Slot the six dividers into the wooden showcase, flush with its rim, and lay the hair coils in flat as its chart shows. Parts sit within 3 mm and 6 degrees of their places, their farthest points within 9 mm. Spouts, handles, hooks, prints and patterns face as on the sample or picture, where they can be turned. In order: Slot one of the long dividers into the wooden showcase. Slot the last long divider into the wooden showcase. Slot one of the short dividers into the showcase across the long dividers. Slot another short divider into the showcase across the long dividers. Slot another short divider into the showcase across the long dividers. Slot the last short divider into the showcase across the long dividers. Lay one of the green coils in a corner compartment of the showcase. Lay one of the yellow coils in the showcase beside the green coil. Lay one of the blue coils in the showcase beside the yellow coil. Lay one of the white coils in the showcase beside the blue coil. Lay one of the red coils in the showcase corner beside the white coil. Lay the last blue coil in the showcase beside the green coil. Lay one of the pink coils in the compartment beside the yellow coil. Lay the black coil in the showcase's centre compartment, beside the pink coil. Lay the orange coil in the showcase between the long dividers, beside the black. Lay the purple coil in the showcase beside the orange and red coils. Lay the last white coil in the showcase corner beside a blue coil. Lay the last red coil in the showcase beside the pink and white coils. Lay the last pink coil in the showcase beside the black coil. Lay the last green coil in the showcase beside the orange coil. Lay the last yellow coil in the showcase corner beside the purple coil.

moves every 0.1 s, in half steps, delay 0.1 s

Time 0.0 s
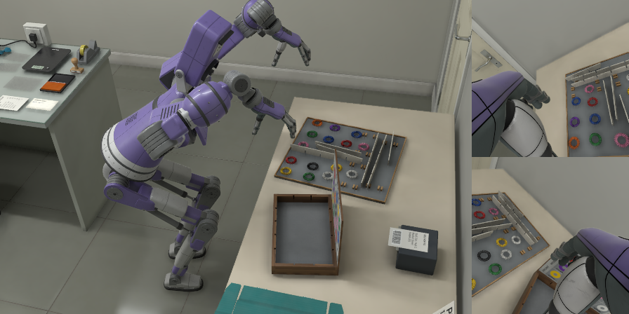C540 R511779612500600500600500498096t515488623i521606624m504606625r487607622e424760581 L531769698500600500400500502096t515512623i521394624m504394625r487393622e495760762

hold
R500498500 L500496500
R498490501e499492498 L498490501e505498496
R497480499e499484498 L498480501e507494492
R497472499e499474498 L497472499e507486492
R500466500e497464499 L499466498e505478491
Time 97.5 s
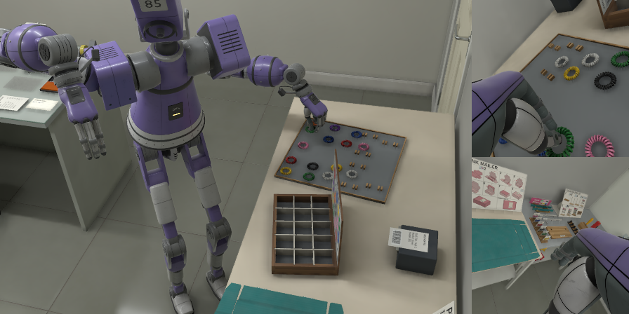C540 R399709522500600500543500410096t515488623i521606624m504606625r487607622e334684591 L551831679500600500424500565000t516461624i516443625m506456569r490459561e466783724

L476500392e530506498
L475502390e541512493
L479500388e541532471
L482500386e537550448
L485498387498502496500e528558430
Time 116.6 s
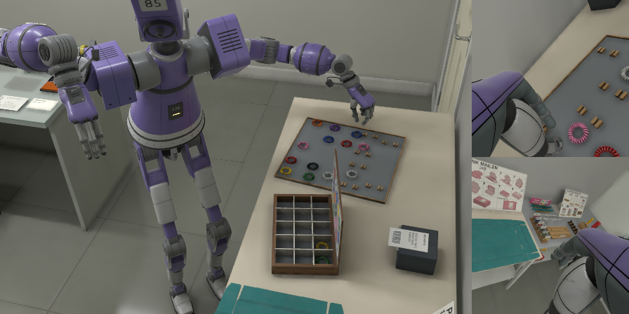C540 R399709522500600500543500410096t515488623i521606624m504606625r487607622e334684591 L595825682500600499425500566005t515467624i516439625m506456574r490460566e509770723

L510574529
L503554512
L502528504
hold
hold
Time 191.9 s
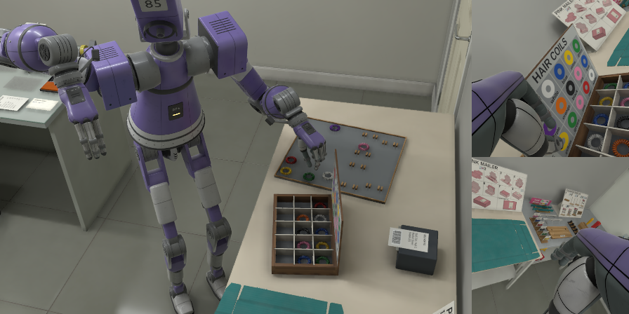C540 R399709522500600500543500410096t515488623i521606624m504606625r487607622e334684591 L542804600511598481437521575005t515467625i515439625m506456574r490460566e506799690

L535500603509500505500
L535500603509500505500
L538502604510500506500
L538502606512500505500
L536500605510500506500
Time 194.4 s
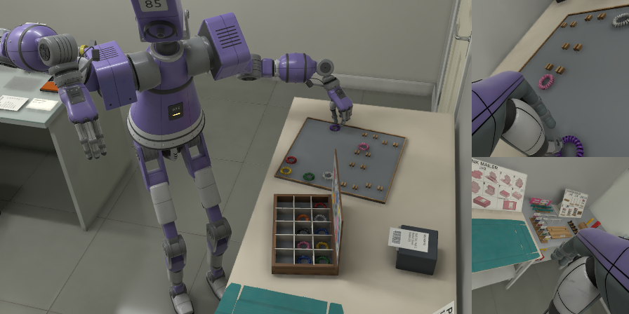C540 R399709522500600500543500410096t515488623i521606624m504606625r487607622e334684591 L578840701500600500437500578005t515467625i515439625m506456574r490460566e493785720

hold
hold
L498510501
L496520502
L496526502
L500526500
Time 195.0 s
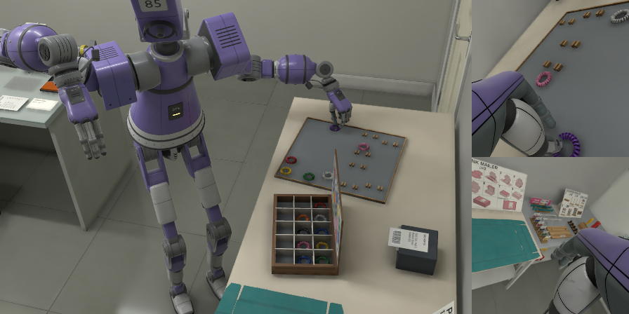C540 R399709522500600500543500410096t515488623i521606624m504606625r487607622e334684591 L578843701500600500437500578005t515467625i515439625m506456574r490460566e493785719

L500522500
L500514500
L500508500
hold
hold
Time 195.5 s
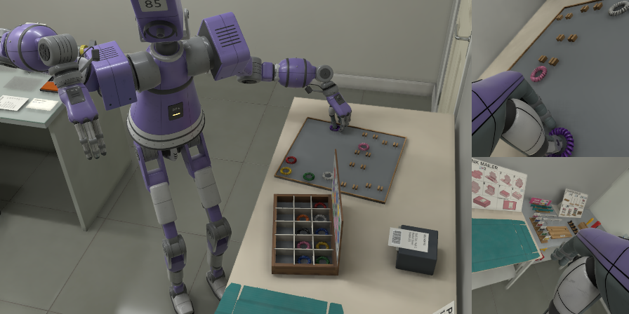C540 R399709522500600500543500410096t515488623i521606624m504606625r487607622e334684591 L578847701500600500437500578005t515467625i515439625m506456574r490460566e493787718

Lt500496500i500502500
Lt500495500i500505500
Li501505500
Lt500495499i500504499
Lt501494498i501505498m500500497r500500498
Lr500500497
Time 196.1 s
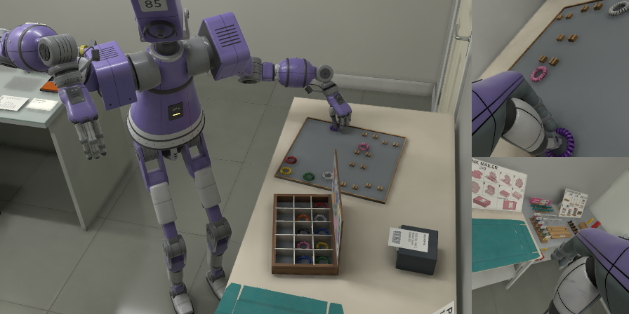C540 R399709522500600500543500410096t515488623i521606624m504606625r487607622e334684591 L578847701500600500437500578000t515463625i516443625m506456574r490460566e493787718

Lm500500497
L500494500t500495499m500500497r500500497
L500484500r500499498
L500468500m500500498r500499498
L498458501
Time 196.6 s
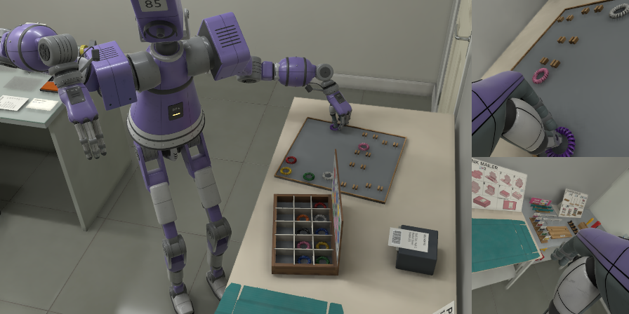C540 R399709522500600500543500410096t515488623i521606624m504606625r487607622e334684591 L578845701500600500437500578000t516462625i516444625m506456569r490459561e493786718

L500468500
hold
L500498500
hold
L500496500
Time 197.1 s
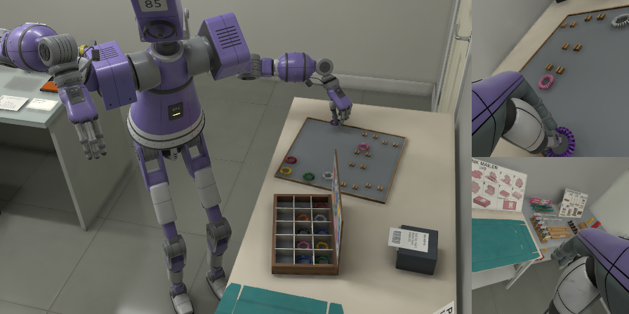C540 R399709522500600500543500410096t515488623i521606624m504606625r487607622e334684591 L578840701500600500437500578000t516462625i516444625m506456569r490459561e492784720

L500474496
L501448488
L504430471e501488511
L505426451
L508440425
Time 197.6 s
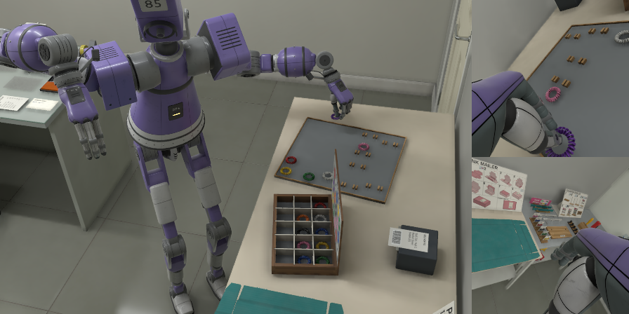C540 R399710522500600500543500410096t515488623i521606624m504606625r487607622e334684591 L578828697500600500437500578000t516462625i516444625m506456569r490459561e492782722

L508462403
L505484393
L500494391
L488500393
L474500397497500499500
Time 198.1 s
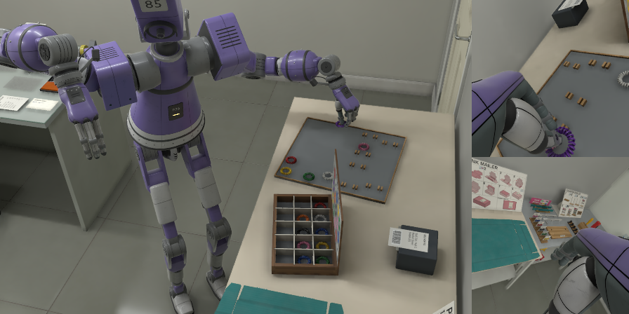C540 R399709522500600500543500410096t515488623i521606624m504606625r487607622e335684591 L579821671500600501437500578000t516462625i516444625m506456569r490459561e497783719

L460500399494500496500
L451500404491500495500e477536471
L442500408490500494500
L436500411488500495500
L433500413488500495500
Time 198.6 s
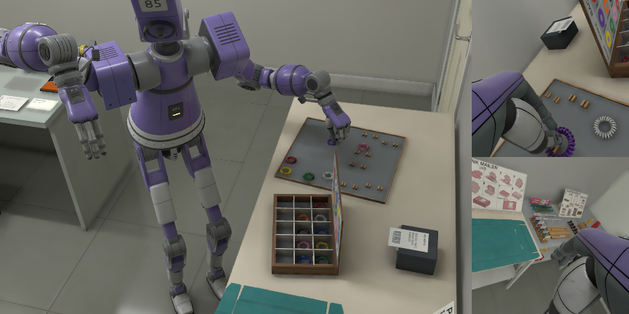C540 R399709522500600500543500410096t515488623i521606624m504606625r487607622e334684591 L566821645504600495437507577000t516462625i516444625m506456569r490459561e494791713

L434502414491500495500
L435500412488500495500
L440500409488500495500
L446500408488500493500e462538441
L448502403485500492500e469530446
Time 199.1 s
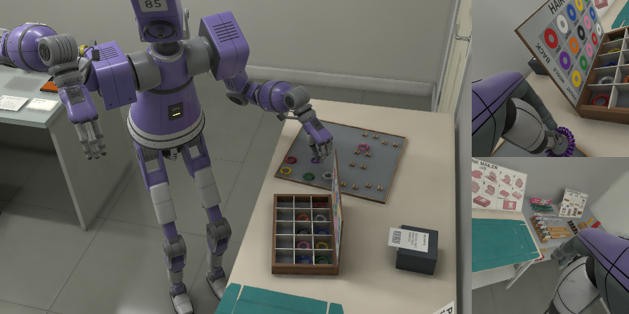C540 R399709522500600500543500410096t515488623i521606624m504606625r487607622e335684591 L549821622509598485437518576000t516462625i516444625m506456569r490459561e485800703

L455504404485500492500e492516466
L460510404485500492500e504512471
L466530412485500492500e502508477
L469550424486500494500e499506485
L481560452488500495500e490502494
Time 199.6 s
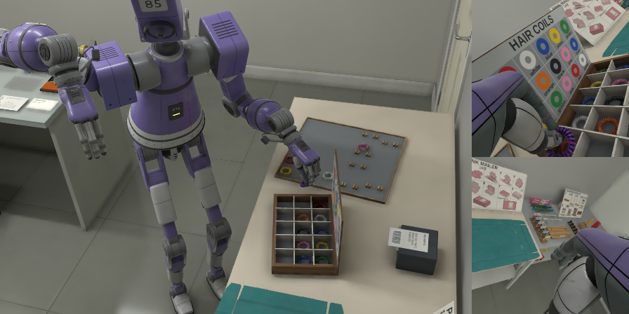C540 R399709522500600500543500410096t515488623i521606624m504606625r487607622e335684591 L538825597516595472439532572000t516462625i516444625m506456569r490459561e481805693

L491558478493500495500e490500503
L497536495496500495500e495498507
Le500498504
hold
L500500500
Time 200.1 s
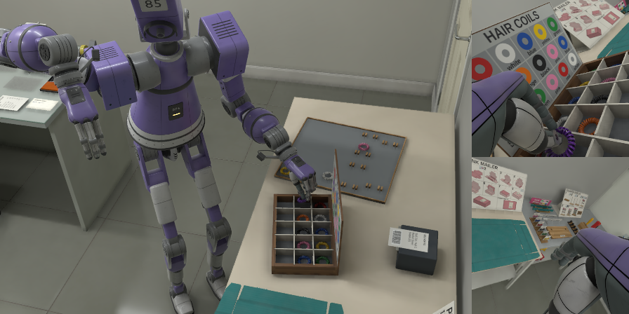C540 R399709522500600500543500410096t515488623i521606624m504606625r487607622e334684591 L536834592519592467440538571000t516462625i516444625m506456569r490459561e480805692

L500504500
L500514500
L500524500
L498530501e504498505
L498532501e513496509
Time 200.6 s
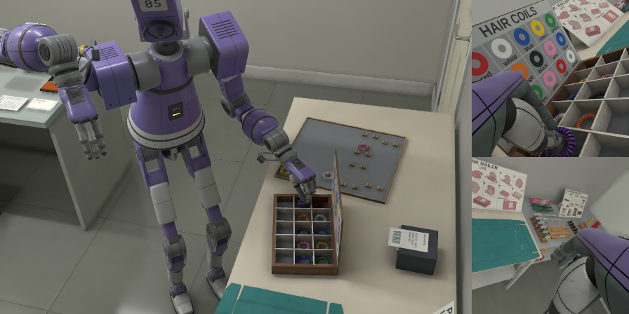C540 R399709522500600500543500410096t515488623i521606624m504606625r487607622e334684591 L536838592519593467440537571000t516462625i516444625m506456569r490459561e479805692

L500526500e510498506
L500520500
L500512500
L500506500
Lt500498499i500502500m500501501r500500501
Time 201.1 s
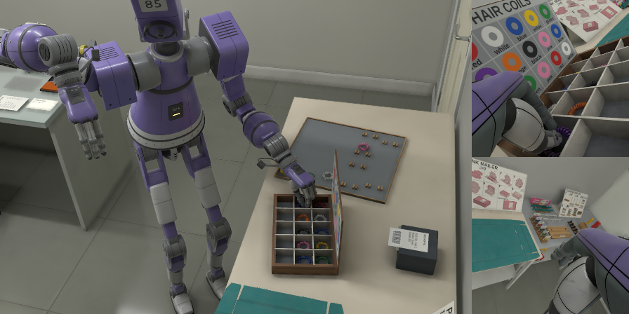C540 R399709522500600500543500410096t515488623i521606624m504606625r487607622e334684591 L536843592519593467440538571000t516462625i516444625m506456569r490459561e481805693

Lt500502499i500498500m500500502r500501503
Lt499504500i499497501r500501505
Lt499504500i499497500m500500502
Lm500500502
Li500499500m500500502
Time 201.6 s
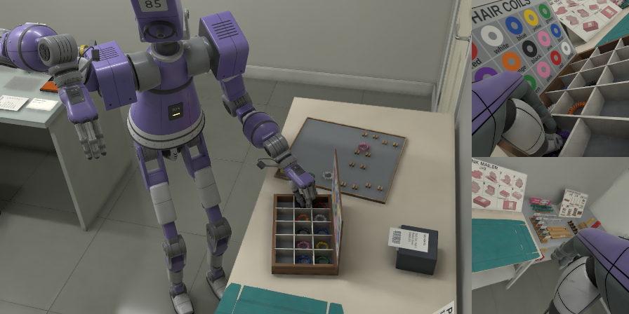C540 R399709522500600500543500410096t515488623i521606624m504606625r487607622e334684591 L536843592519593467440537571003t515466624i516441625m506456572r490460565e481805693

Lm500500502
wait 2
L500482500
L502464504501500502500
L510446515510500506500
L516442532519500511500
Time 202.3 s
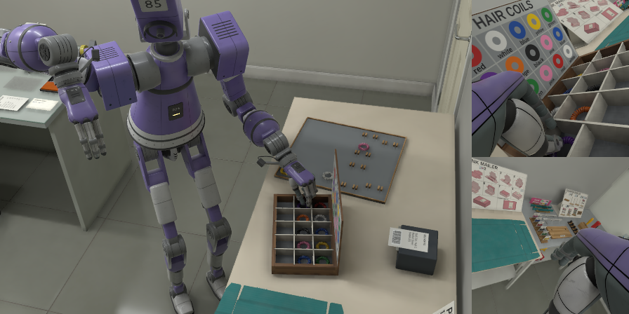C540 R399709522500600500543500410096t515488623i521606624m504606625r487607622e334684591 L536840592519593468440537571004t515467624i516440626m506456574r490460566e482805694

L526456554525502515500
L535480572528502517500t500501500i500499500
L544494581527502518500
L551498582523502515500
L559500580521500512500
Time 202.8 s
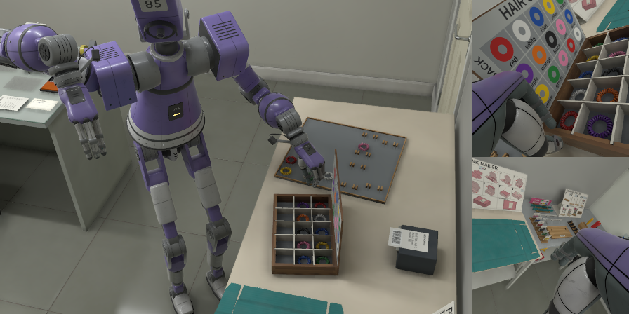C540 R399709522500600500543500410096t515488623i521606624m504606625r487607622e334684591 L543831608507599488437513577005t515467624i516439626m506456574r490460566e499796702

L564502576517500507500
L564512571509500505500
L558526560
L543540542
L525546523
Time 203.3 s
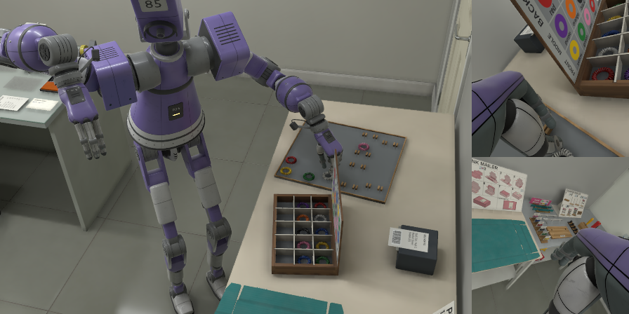C540 R399709522500600500543500410096t515488623i521606624m504606625r487607622e334684591 L559834627500600500437500578005t515468624i516439626m506456574r490460566e508785712

L509532509
hold
L500500500
hold
hold
hold
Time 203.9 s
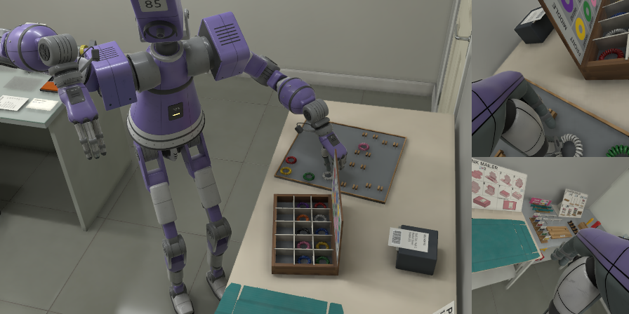C540 R399709522500600500543500410096t515488623i521606624m504606625r487607622e334684591 L563840631500600500437500578005t515468624i516439626m506456574r490460566e507785712

L499500498
hold
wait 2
L500510500
L499522498
L500528500
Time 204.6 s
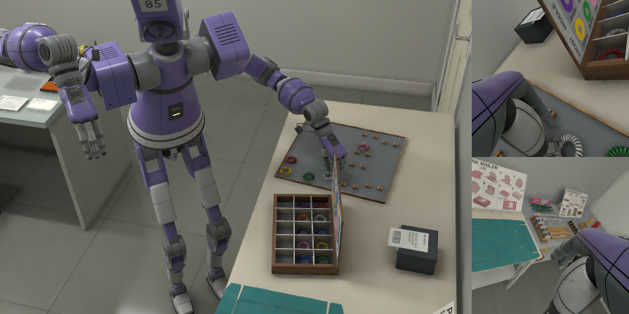C540 R399709522500600500543500410096t515488623i521606624m504606625r487607622e334684591 L563841630500600500437500578005t515468624i516439626m506456574r490460566e507785712

L500528500
L500520500
L500514500
hold
hold
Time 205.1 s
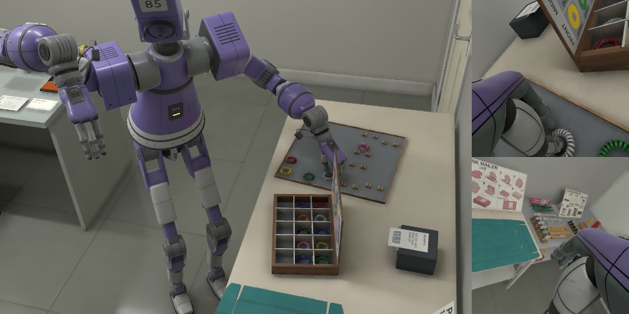C540 R399709522500600500543500410096t515488623i521606624m504606625r487607622e334684591 L562847630500600500437500578005t515468624i516439626m506456574r490460566e506787710

hold
Lt500495500i500505500
Lt501495499i501505499m500501499r500500499
Lt500498500i500502500m500501500r500500501
Lt500499500i500502500
Lt500496499i500504499m500500499r500500499
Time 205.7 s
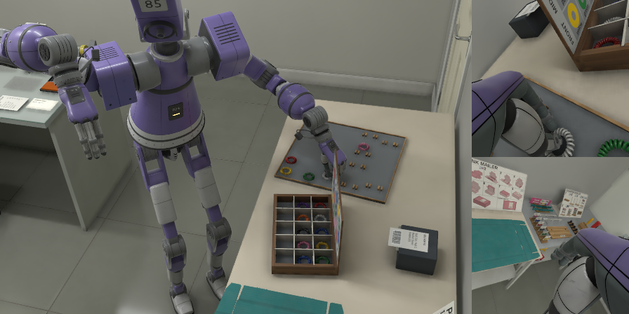C540 R399709522500600500543500410096t515488623i521606624m504606625r487607622e334684591 L562847630500600500437500578000t515464624i516443625m506457574r490460565e506787710

Lm500500497r500500497
Li501505499
Lt500496499m500500497r500500497
L500496500m500500497
L500490500r500499498
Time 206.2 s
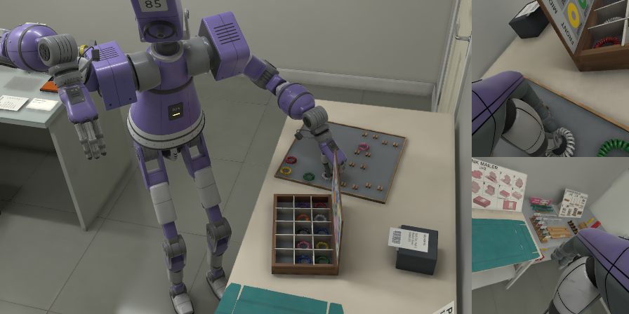C540 R399709522500600500543500410096t515488623i521606624m504606625r487607622e334684591 L562847630500600500437500578000t515463624i516445626m506457571r490460563e506787710

L500478500
L500460500r500499499
L500460500
hold
L500496500
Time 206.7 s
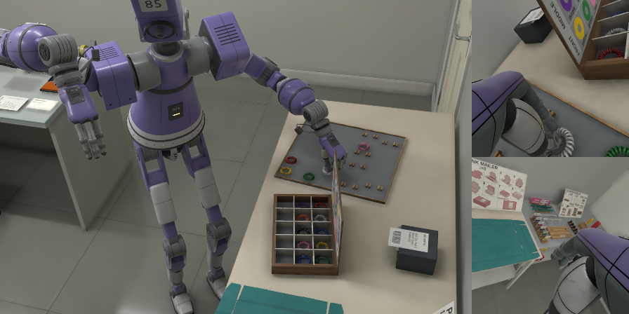C540 R399709522500600500543500410096t515488623i521606624m504606625r487607622e334684591 L562840630500600500437500578000t515463624i516445626m506456569r490459561e507785712

hold
Li500503499m500500501r500500501
L496488495t500497499
L489466487495500498500
L474458470490500494500
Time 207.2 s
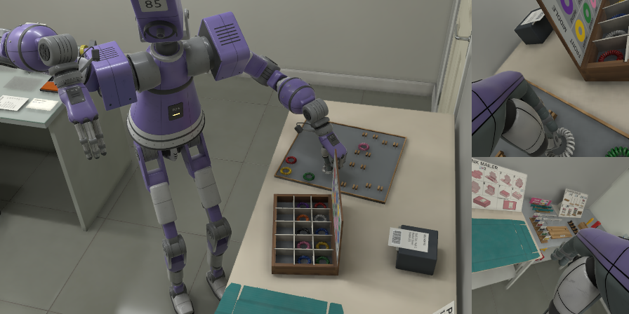C540 R399709522500600500543500410096t515488623i521606624m504606625r487607622e334684591 L562839630500600500437500578000t515463624i516445626m506457569r490459561e507785712

L456464446487500491500t500496499
L440478427485500492500i501504498
L436490420485498492500m500500499r500500499
L439498416484498490500
L442500413484500490500t500495499
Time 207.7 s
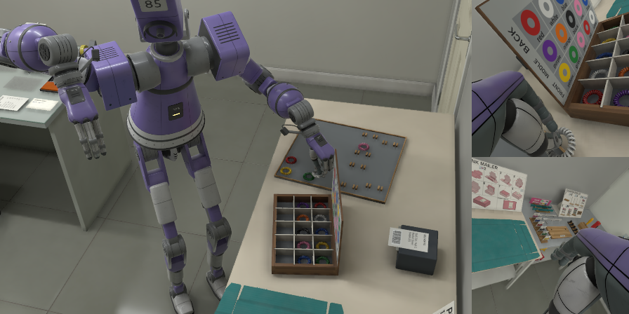C540 R399709522500600500543500410096t515488623i521606624m504606625r487607622e335684591 L550831615507599488437513576000t515463624i516445625m506456569r490459562e500793707

L443500410485500492500
L447500410488500493500
L450502407488500495500
L452502406488500495500
L453500405488500495500e482522431
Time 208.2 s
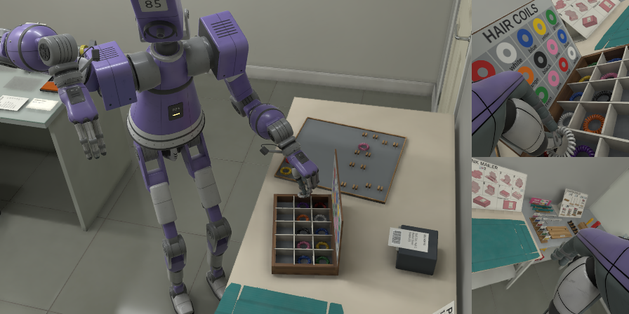C540 R399709522500600500543500410096t515488623i521606624m504606625r487607622e335684591 L536831591514596476438527574000t515463624i517445625m506456569r490459561e487805690

L458500405490500494500e506512439
L462500403490500494500e518508436
L462502400e527504429
L466502399497500499500e532500420
L471500396497500499500e537494413
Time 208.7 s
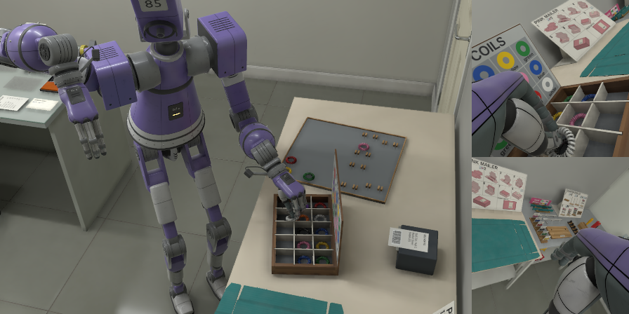C540 R399709522500600500543500410096t515488623i521606624m504606625r487607622e334684591 L524831565519593468439536571000t515463624i517445625m506456569r490459561e487809671

L476502400e539488412
L481502402e537482411
L484506412e531478418
L486516435e524478439
L492520461e516484465
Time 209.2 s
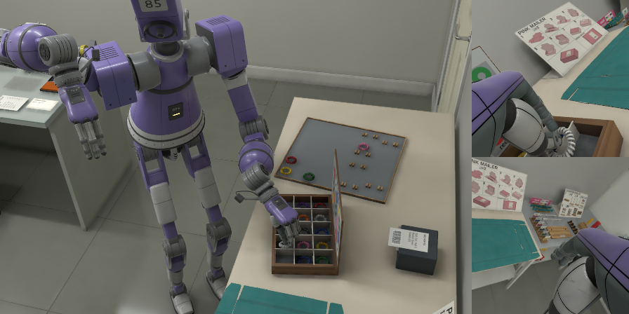C540 R399709522500600500543500410096t515488623i521606624m504606625r487607622e334684591 L517832539520593467439538570000t515463624i517445625m506456569r490459561e496806648

hold
L499502498
hold
L500500500
L500508500
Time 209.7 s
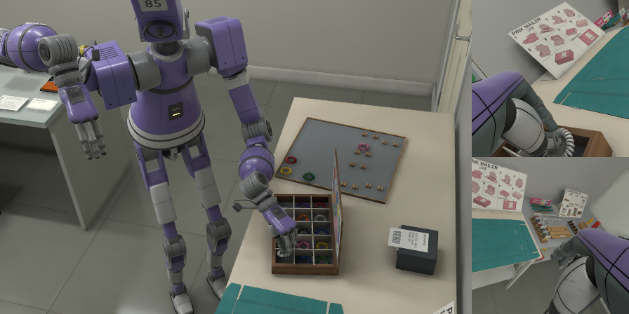C540 R399709522500600500543500410096t515488623i521606624m504606625r487607622e334684591 L516834534519592467440538570000t515463624i517445625m506456569r490459561e498803643

L502518499
L502526499
L502532499e513496498
L500530500e518494500
L503522501
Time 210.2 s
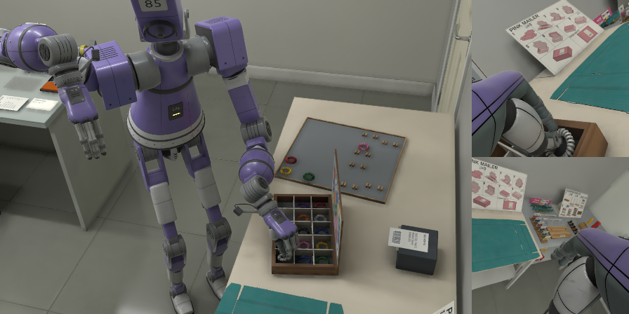C540 R399709522500600500543500410096t515488623i521606624m504606625r487607622e334684591 L516839534519593467440537570000t515463624i517445625m506456569r490459561e498803643

L500514500
L498508501
L498506501t500496499
Lt501499499i499500500m500500502r500501502
Lt500502500i499496501m500499503r500501504
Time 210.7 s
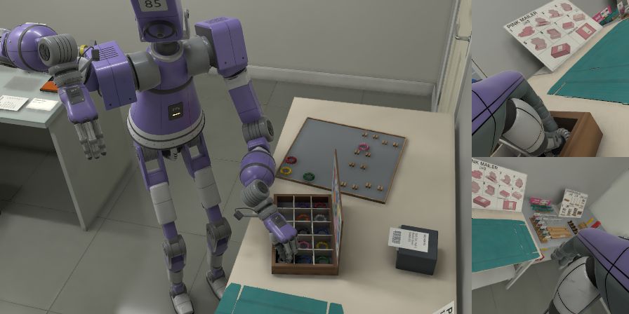C540 R399709522500600500543500410096t515488623i521606624m504606625r487607622e334684591 L516843534519592467440538570000t515463624i517445625m506456569r490459561e499803643

Lt500503500i499495500m500499504r500501505
Lt500503500i500496500m500500502
Li500498500m500500502
hold
Lm500501501
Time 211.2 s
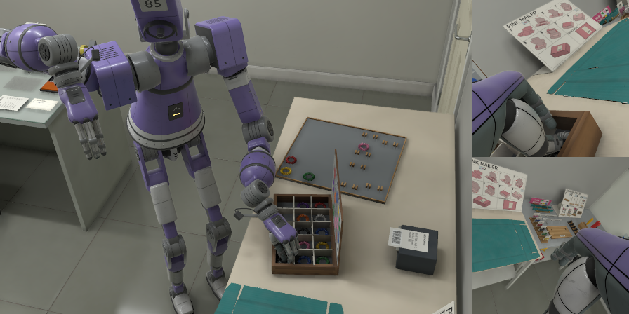C540 R399709522500600500543500410096t515488623i521606624m504606625r487607622e334684591 L516843534519592467440538570004t515467624i516440626m506456574r490460566e499803643

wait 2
L500480500
L501456502
L502426508505502502500
L504412518509506505500e539486503
L507416546512508507500e550484525
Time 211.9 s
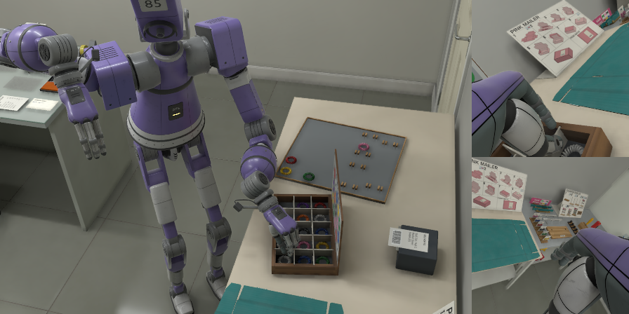C540 R399709522500600500543500410096t515488623i521606624m504606625r487607622e334684591 L516832535518593469440535572003t515467624i516440626m506457574r490460566e501803643

L511438577514508506500t500501500i500499500e549488550
L512464597515508508500e546490571
L512486607515508508500e543488584
L519496611515508508500e545482592
L524500608515506508500e543474593
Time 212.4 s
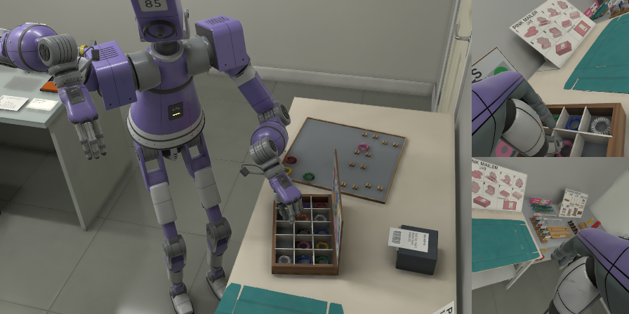C540 R399709522500600500543500410096t515488623i521606624m504606625r487607622e334684591 L519821558510597480444523579004t515468624i516439625m506457574r490460566e513799657

L531502605514506506500
L537500607513506505500
L541502607512506505500
L542500604512506505500
L543500601512504505500
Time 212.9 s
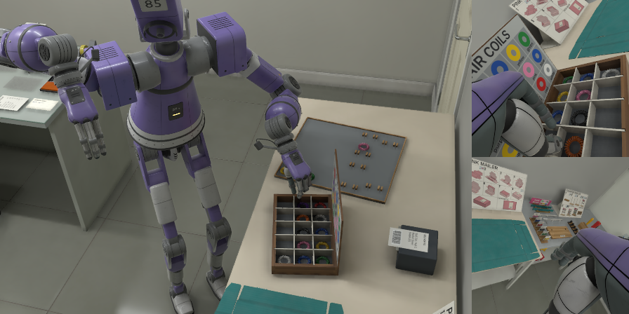C540 R399709522500600500543500410096t515488623i521606624m504606625r487607622e334684591 L529821586504599490447511584005t515468624i516439625m506457574r490460566e525789683

L542500600511504504500
L538500604511506504500
L529500604511506504500
L514502607
L504502609504500503500
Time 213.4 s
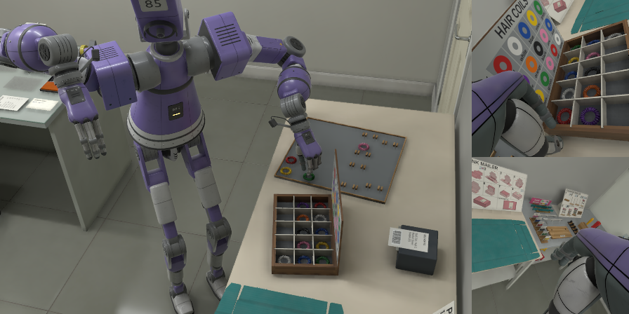C540 R399709522500600500543500410096t515488623i521606624m504606625r487607622e334684591 L538821614501600499452501588005t515468624i516439625m506457574r490460566e530765708

L490502612503500501500
L479502613
Re500500500 L470512608e386472576
L469526600e376492556
L472552583e391508536
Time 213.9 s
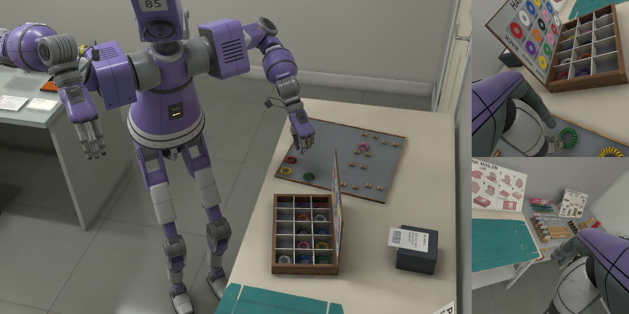C540 R399709522500600500543500410096t515488623i521606624m504606625r487607622e334684591 L534823642500600500452500588005t515468624i516439625m506457574r490460566e506756732

L479574562
L487578537
L494566519
L498538505
L498514501
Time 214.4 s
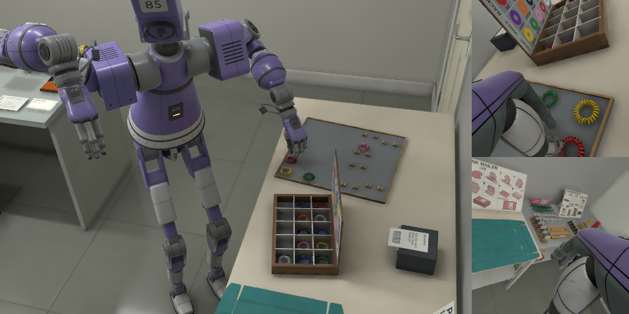C540 R400709522500600500543500410096t515488623i521606624m504606625r487607622e335684591 L530840654500600500452500588005t515468624i516439625m506457574r490460566e490759736

hold
hold
L500510500
L500522500
L500526500
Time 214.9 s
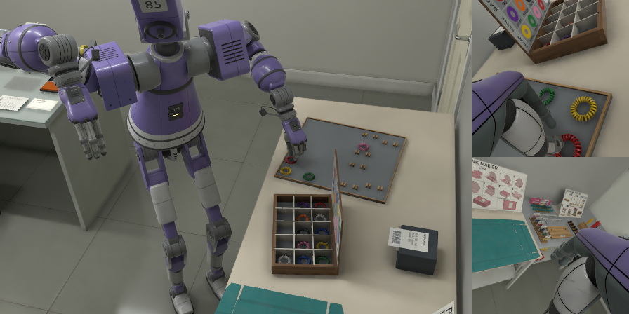C540 R399709522500600500543500410096t515488623i521606624m504606625r487607622e335684591 L530842654500600500452500588005t515468624i516439625m506457574r490460566e490761736

L500526500
L500522500
L500514500
L500506500
hold
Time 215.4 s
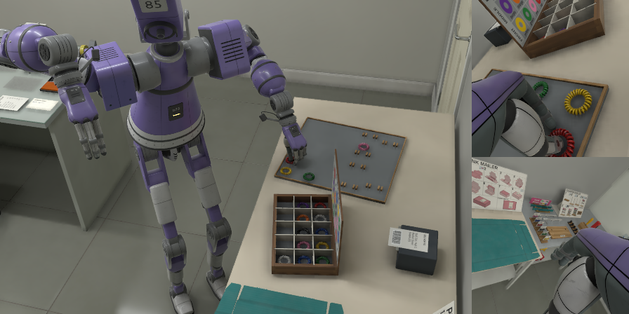C540 R399709522500600500543500410096t515488623i521606624m504606625r487607622e335684591 L530847654500600500452500588005t515468624i516439625m506457574r490460566e490764734

hold
Lt500498500i500503500
Lt500495500i500505500
hold
Lt500499500
Lt500496499i501505499m500500498r500500498
Lm500500497r500500497
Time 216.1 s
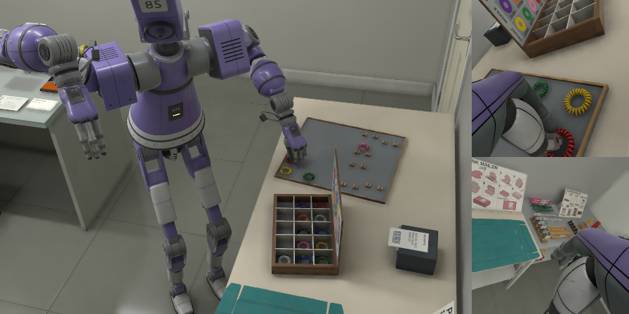C540 R399709522500600500543500410096t515488623i521606624m504606625r487607622e335684591 L530847654500600500452500588000t515464624i516443626m506457574r490460566e490764734

Lm500500497
Lt500496499i500504499m500500497r500500497
Lr500499498
L500494500m500500498r500499498
L500486500
L500468500
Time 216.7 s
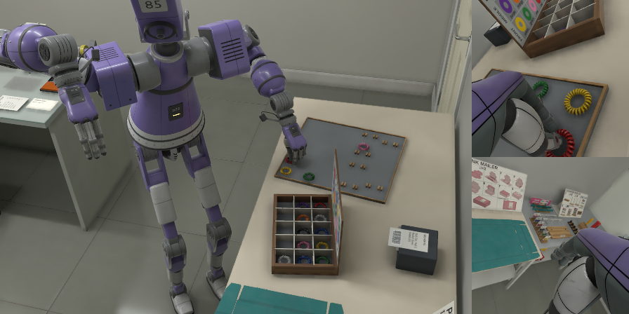C540 R399709522500600500543500410096t515488623i521606624m504606625r487607622e335684591 L530846654500600500452500588000t515464624i516445626m506457569r490459561e490764734

L500456500t500497499i500502499m500500501
L500470500r500500501
L500490500t500498500m500500502r500500502
Lt500496499i500504499
Li501504499m500499500r500501500
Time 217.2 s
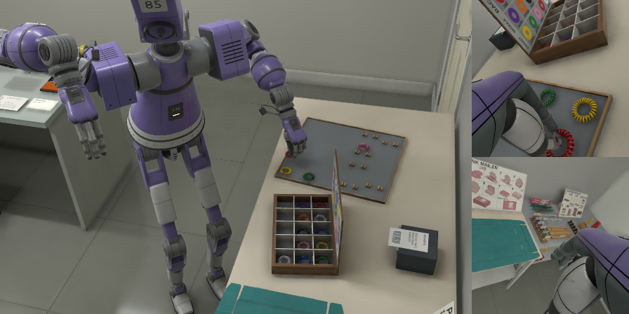C540 R399709522500600500543500410096t515488623i521606624m504606625r487607622e335684591 L530840654500600500452500588000t515464624i516445625m506457570r490459562e490760736

Lt501495499m500500499r500500499
Lt500496499
L499488494499498498500t500497499i500502499
L499466480496498497500t500498499m500500501r500500501
L497456457495496498500
